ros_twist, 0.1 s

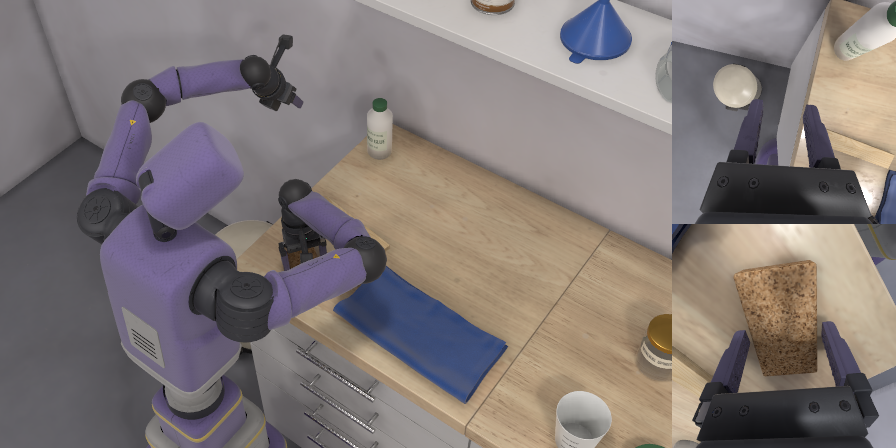R 315 -47 38, -10 -14 -99, -82 57 0, 68. L 544 170 209, 57 6 -82, 10 -99 0, 37. Camera -480 -806 1438, 50 42 -76, 61 -79 -3

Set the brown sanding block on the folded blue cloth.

right_twist: {linear: {x: 0.008, y: -0.004, z: -0.026}, angular: {x: 0.00, y: 0.00, z: 0.00}}
right_gripper: {position: 0.068}
left_twist: {linear: {x: 0.000, y: 0.000, z: 0.000}, angular: {x: 0.00, y: 0.00, z: 0.00}}
left_gripper: {position: 0.037}
